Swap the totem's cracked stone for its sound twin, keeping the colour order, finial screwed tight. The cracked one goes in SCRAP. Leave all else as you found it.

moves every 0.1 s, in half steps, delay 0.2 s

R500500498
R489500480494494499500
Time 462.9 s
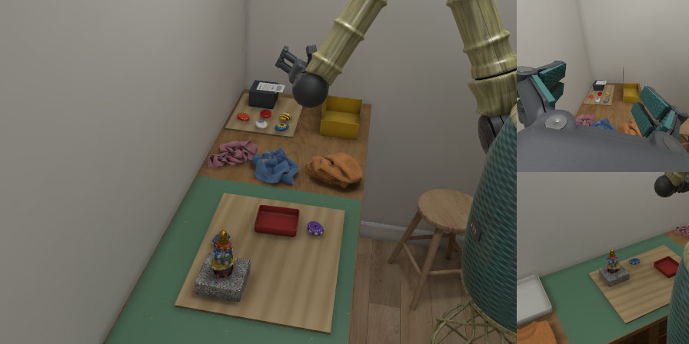C533 R540651619500511599592538496112e609549590

R473500453484486497500
R461500431477478494500
R454504422475474494500
R452508419473474492500
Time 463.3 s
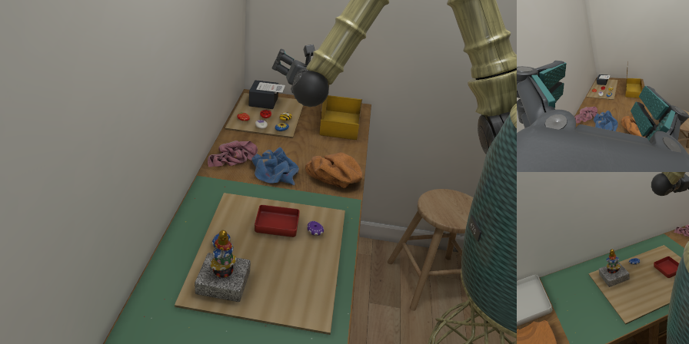C533 R536651612493519598593537499112e610549590

R450510419471474491500
R451510417471474489500
R451512417474472488500
R451516417474472488500
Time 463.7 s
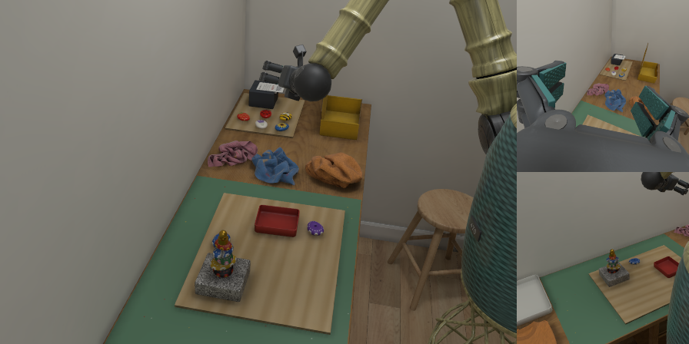C533 R526653595477539589594531511112e613549593

R453520417474474488500
R454524420474474486500
R454528420474472486500
R454532420474472484500
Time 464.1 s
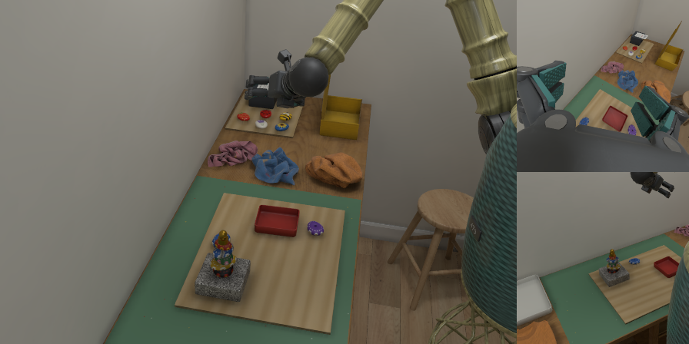C533 R515657576466558574594525524112e610551596

R454536422474474484500
R456542424477474482500
R457548426477472482500
R461552429477472480500
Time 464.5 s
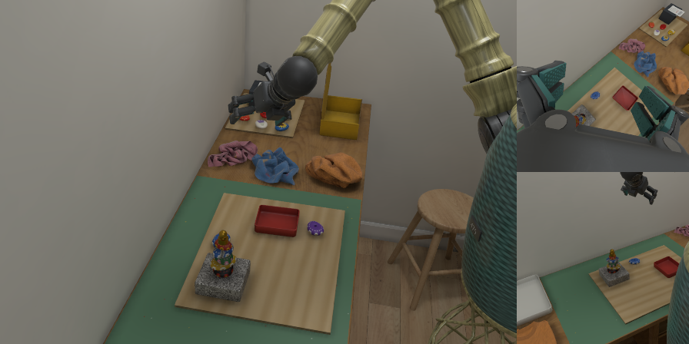C533 R506664559462574555591519538112e602557599

R464558433479472480500
R466566438479474480500
R469572442479474478500
R472578449481472477500
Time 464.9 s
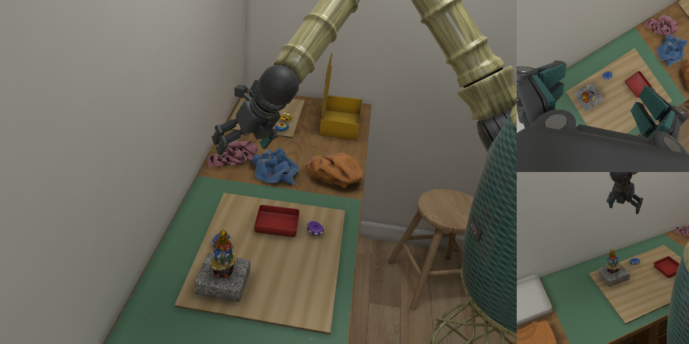C533 R498674546464585537585513551112e591566601

R476582458481472477500
R481586465481474477500
R486590471483474477500
R489594478486474475500
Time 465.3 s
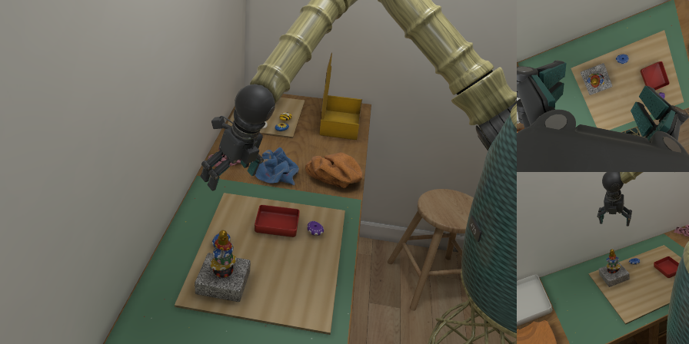C533 R492693533476596517573507568112e577579603

R493594483486474473500
R498582489487478478500
R501566496491482482500
R502542498496488489500
